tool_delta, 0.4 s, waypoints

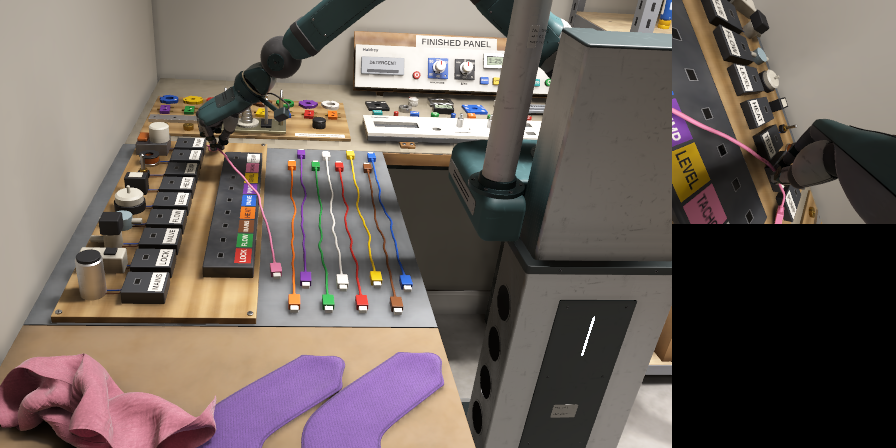R -209 529 1235, -12 91 39, -96 0 -29, 0, tips 15 40 126, 16 53 126, 6 44 65. Base. Camera 608, 3 49 87, 100 -6 0

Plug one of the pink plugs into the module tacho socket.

R477482474501500503500t501519493i503482493m500501498 B500500500
